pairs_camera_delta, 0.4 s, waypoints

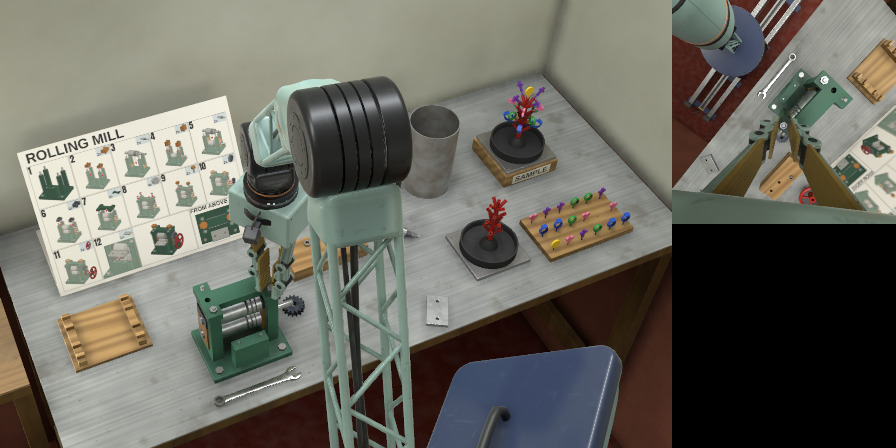R -117 104 1826, -5 67 74, -86 -41 31, 21. Base. Camera 1611, 4 -67 -74

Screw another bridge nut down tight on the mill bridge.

position x=+0 y=+0 z=+0 rotation rx=+0.0 ry=+0.2 rz=+0.3 grip=-14 | base forward=+0 left=+0 turn_left=+0.0
